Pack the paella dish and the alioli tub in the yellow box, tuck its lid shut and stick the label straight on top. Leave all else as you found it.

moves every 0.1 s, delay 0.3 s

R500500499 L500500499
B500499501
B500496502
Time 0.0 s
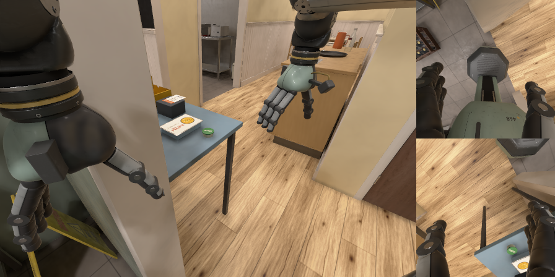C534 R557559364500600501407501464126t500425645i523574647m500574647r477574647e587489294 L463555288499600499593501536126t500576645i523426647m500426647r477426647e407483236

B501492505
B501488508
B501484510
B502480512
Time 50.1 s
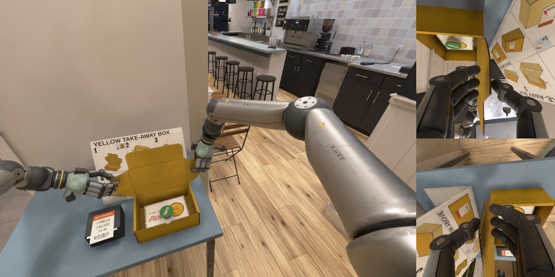C534 R488638399468595504528513405011t500485643i523514646m500514646r477515646e556548339 L410634370575552540457493590012t500514643i523485646m500485646r477484646e379571266

Rt500503501i500496500m500496500r500496500 Lt500483492i500510497m500510497r500510497
Rt500504500i500495500m500495500r500495500 Lt500483492i500510497m500510497r500510497
Rt500505500i500495500m500495500r500495500 Lt500486493i500509497m500509497r500509497
Rt500505500i500495500m500495500r500495500 Lt500487494
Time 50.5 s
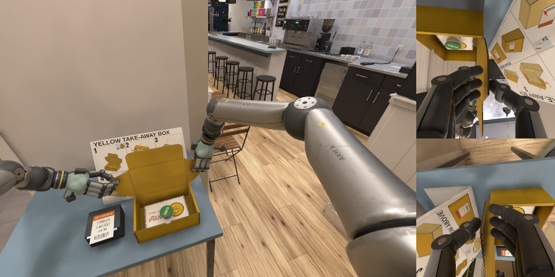C534 R488638399468595504528513405010t500485645i523513647m500513647r477513647e556548339 L410634370575552540457493590001t500508641i523490645m500490645r477489645e379571266

Rt500505500i500495500m500495500r500500499 Li500509497r500507498
Rt500503500i500496500m500499500r500501500 Lm500509497
Rt500508496i500496498m500495498r500494498 Lt500486493i500510496
Rt500516491i500492495m500491495r500489496 Lr500508497
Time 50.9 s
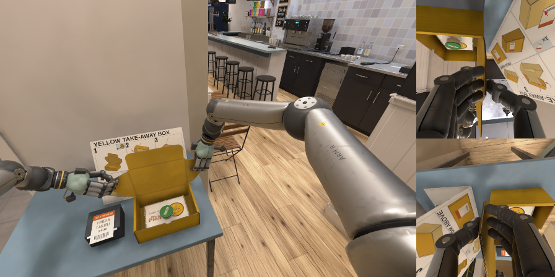C534 R488638399468595504528513405001t500490645i523507647m500508647r477510647e556548339 L410634370575552540457493590000t500507641i523490645m500491645r477491645e379571266

Rt500522487i500488494m500487494r500487495
hold
Rr500488495
hold
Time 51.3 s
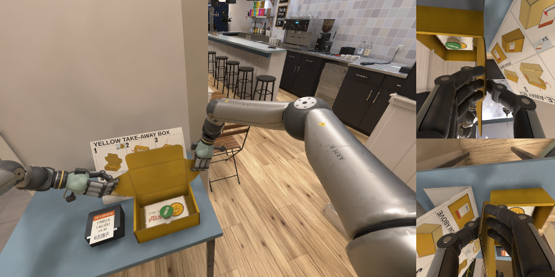C534 R488638399468595503528513405000t500492644i523506646m500507646r477508646e556548339 L410634370575552540457493590000t500507642i523491645m500491645r477491645e379570266

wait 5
R501498498500503500500 L501500498500499500500
R501498497500505500500 L502500496499496500500
R502499495500509500500 L504500493499493499500
R502499493500513500500 L505500492499490499500
R501498492499516500500 L505501491498488499500
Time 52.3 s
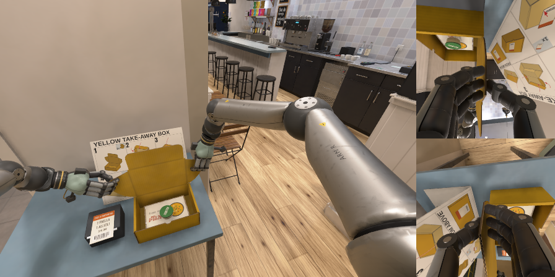C534 R488638398469595505523512404000t500492644i523506646m500507646r477508646e557548339 L410634369573553543453494588000t500507642i523491645m500491645r477491645e377571264

R501499492499517500500 L506501491498488498500e486508474
R501499492499516500500 L507500491498488498500
R500499492498516500500 L508500491498487498500
R499499492498517500500 L509500492498487498500
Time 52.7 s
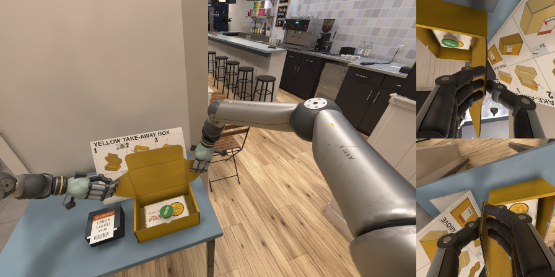C534 R489638396470595510503511401000t500492644i523506646m500507646r477508646e563549339 L412634366567553552441497580000t500507642i523491645m500491645r477491645e370575253

R499499492499517500500 L508500493498488498500
R498499492499516500500 L509500493498488498500
R498499492499516500500e498498500 L510500493499488498500
R498499492499517500500 L510500493499488498500
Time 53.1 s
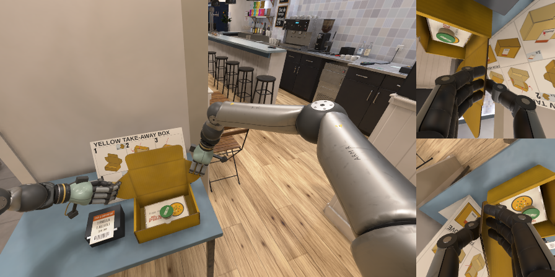C534 R489638393473595515478509403000t500492644i523505646m500507646r477509647e565550339 L414634363558553562426501567000t500507642i523491645m500491645r477491645e366579243

R497499492499517500500 L510500494499488497500
R497499492498516500500 L510500495499488497500
R497499493498516500500 L510501495499488498500t500486493m500509496
R496499493499517501500 L511501496499487498500
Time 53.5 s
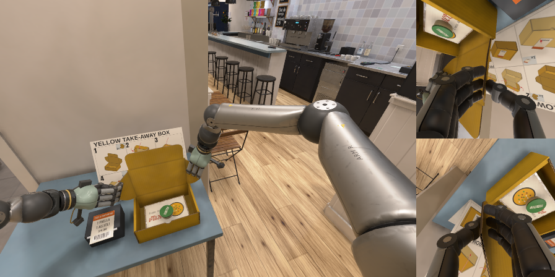C534 R488638390477595520455507411000t500492644i523505646m500507646r477508646e565550339 L417634361547552571415505552000t500507641i523491645m500491645r477492645e365581237

R496499493499516501500 L511501496499488497500
R495499493499516500500 L512501497500488497500
R495499494499517500500 L511501498500488498500
R495499494500516501500 L511501497500488498500
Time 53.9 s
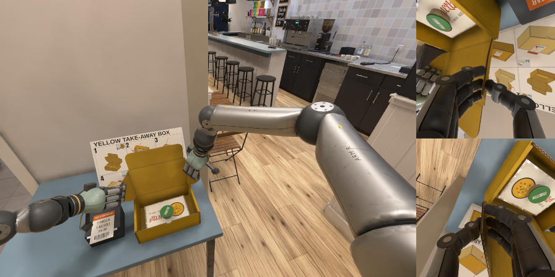C534 R486638388480595523435504424000t500492644i523506646m500507646r477508646e564551339 L421634360535552578407510535000t500506641i523491645m500491645r477491645e365584235

R495500493501515502500 L512502497501488498500
R496501492502515502500 L513504496504489499500
R497502491504514503500 L513505495506491499500
R497502490506513504500 L513507493507491500500
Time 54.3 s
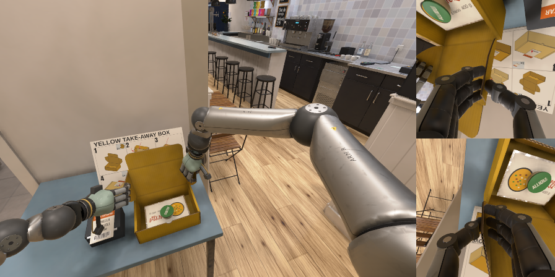C534 R484638385485595528417503445000t500492644i523506646m500507646r477508646e561553339 L425634359520550584402513515000t500506641i523491645m500491645r477491645e366588235

R498503489507512505500 L512508492509492501500
R499505488509510505500 L512510490511493501500
R500507487511509506500e506505500 L512512489513494502500e514526498
R502508487513507506500 L511514488514495503500
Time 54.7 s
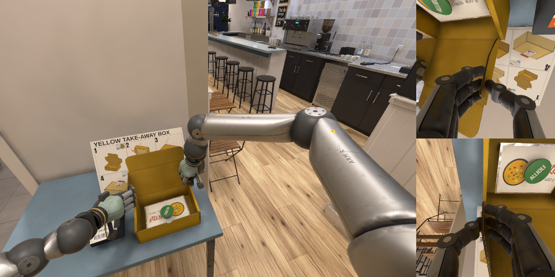C534 R482640381485591539407501462000t500492644i523506646m500507646r477508646e562555339 L429636357508539592401513503000t500506641i523491645m500491645r477491645e369596233

R503509488513504506500 L509515488515497504500
R503510488513502506500 L507516487515499505500
R503511489514501505500 L506517487515500506500
R503511490514500505500 L505517489515500506500m500510495r500509496
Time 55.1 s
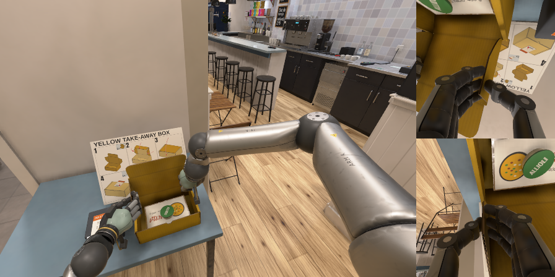C534 R483643378482582555405499470000t500492644i523506646m500507646r477508646e565559339 L432640353501523597401510499000t500506641i523491645m500491646r477491645e375607232

R503512490514499505500 L505518490514500506500
R503511491512500504500e503509499 L505516491512500506500
R502509493510500503500e498503499 L504514493511500505500
R500506495507500502500 L503510495508500503500
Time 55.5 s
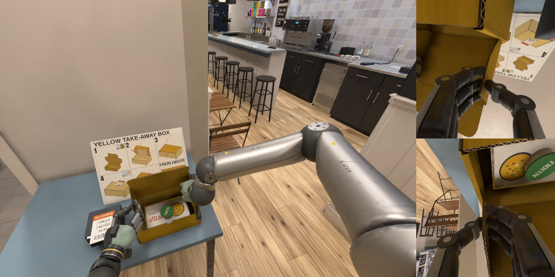C534 R484648373476565572404498470000t500492644i523506646m500507646r477508646e569565338 L433646348499500600400502499000t500506641i523491645m500491646r477491646e382616230

R501504496504500502500 L503507496505501502500
R501501498502500501500 L503504498
hold
L502502499500500501500
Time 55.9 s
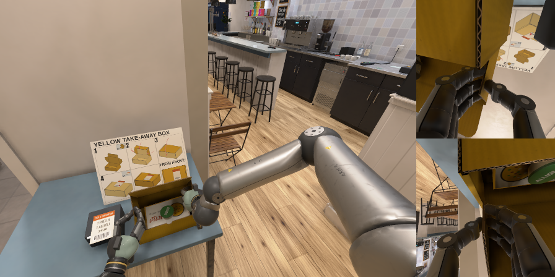C534 R484651372475558578404498471000t500492644i523506646m500507646r477507646e568566338 L434649347499490599400499499000t500506641i523491645m500491646r477491646e387621230

hold
hold
Lt500488494r500510495
Rt500516492i500492496m500491496r500491496
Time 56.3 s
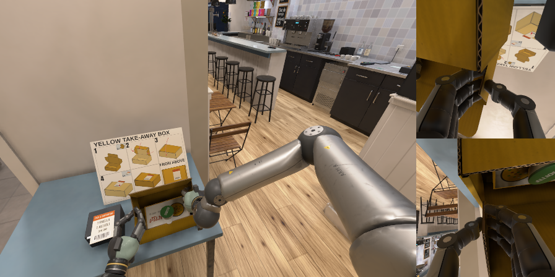C534 R484651372475557578404498470000t500491645i523506647m500507647r477508646e568566338 L434649347499489599400499499000t500506641i523491645m500491646r477491646e388622230

Rt500505498i500497499m500497499r500497499
Rt500499500i500501500m500501500r500501500
hold
Ri500501500m500501500r500501500
Rt500500499i500501500m500501500r500501500
Rt500498499i500503500m500503500r500503500
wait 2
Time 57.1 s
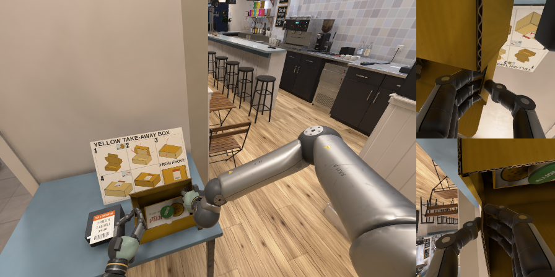C534 R484650372475557578404498471002t500489645i523507647m500508647r477509647e568566338 L434650347499490599400499499000t500506641i523491645m500491645r477491645e388622230

hold
Rt500499499i500502500m500502500r500501500
Rt500497500i500505500m500504500r500503500
Rt500496500m500504500r500503500
hold
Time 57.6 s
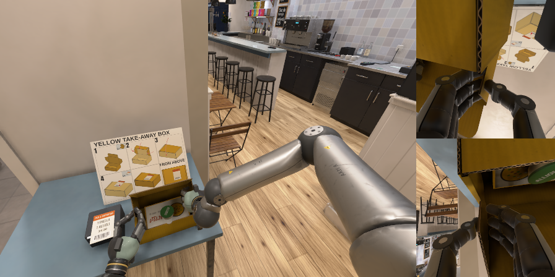C534 R484650372475557578404498471008t500486644i523510647m500511647r477512647e568566338 L434650347499489599400499499000t500506641i523491645m500491645r477491645e388622230

R501499497i500502500m500502500r500502500
R504492488t500497500i500505500m500504500r500504500
R507485478t500499500i500503500m500502500r500503500
R509482475t500496500i500505500m500505500r500505500
